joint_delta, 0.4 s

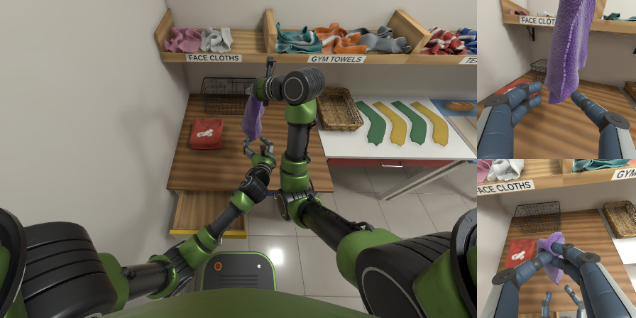R joints -11 30 126 31 -100 105, 640 -82 1231, 75 -2 -66, -2 -100 0, 0, tips 0 -15 142, 12 0 146, -12 -3 144. L joints -46 0 106 -40 -30 134, 577 -70 1040, 96 22 -15, 23 -97 0, 44, tips 0 31 146, 12 -30 146, -12 -29 146. Torso joints 647. Base. Head 0 57. Camera 103 0 1639, 54 0 -84, 0 -100 0

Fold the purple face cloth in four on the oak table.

R500500500500500500500t500522489i500478487m500483489 L534521472550526454501t500500501i500500500m500500500 E500500
